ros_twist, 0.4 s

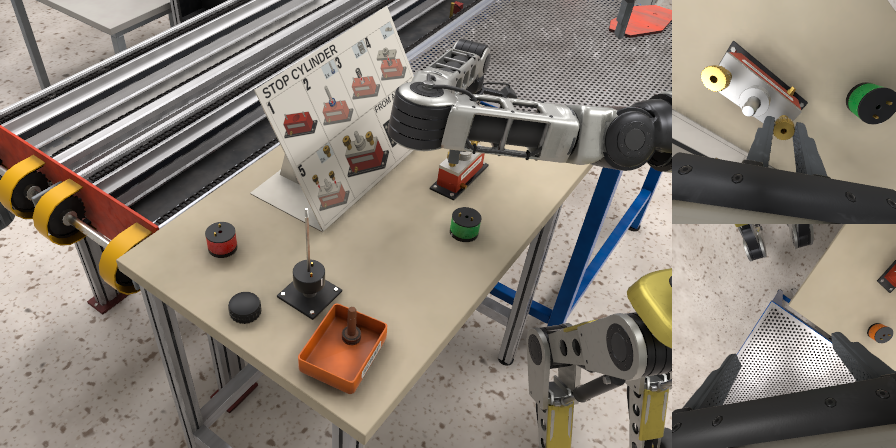R 402 -33 1092, 0 0 -100, 0 100 0, 110. L 332 356 893, 0 0 -100, -93 37 0, 24. Base. Camera -681 773 1699, 72 -12 -68, -17 -99 0

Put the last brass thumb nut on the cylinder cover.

right_twist: {linear: {x: 0.000, y: 0.000, z: 0.000}, angular: {x: 0.00, y: 0.00, z: 0.00}}
right_gripper: {position: 0.110}
left_twist: {linear: {x: 0.001, y: 0.000, z: 0.000}, angular: {x: -0.01, y: 0.00, z: -1.94}}
left_gripper: {position: 0.001}
cmd_vel: {linear: {x: 0.000, y: 0.000}, angular: {z: 0.000}}
